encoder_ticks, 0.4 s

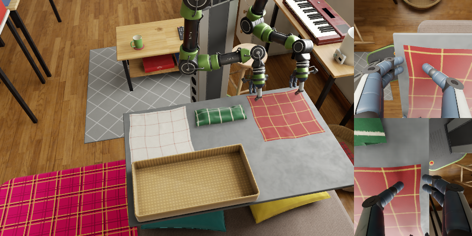R joints -58 -12 118 -40 -95 -109, 313 -3 24, 0 0 -100, -94 35 0, 38, tips 0 -28 145, 12 27 147, -12 27 147. L joints 6 -22 125 21 -68 148, 388 208 23, 0 0 -100, 91 -41 0, 38, tips 0 28 145, 12 -27 147, -12 -27 147. Torso joints 606. Base. Camera 1045 -811 1115, -57 27 -78, 48 88 -5
1384,1906,3389,1594,972,810,38,0,-28,145,12,27,147,-12,27,147,2120,1795,3473,2288,1274,3730,38,0,28,145,12,-27,147,-12,-27,147,606,0,0,2048

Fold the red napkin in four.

1396,1907,3370,1597,994,814,26,0,-21,145,12,20,147,-12,20,147,2113,1801,3450,2287,1294,3730,25,0,21,145,12,-20,147,-12,-19,147,606,0,0,2048
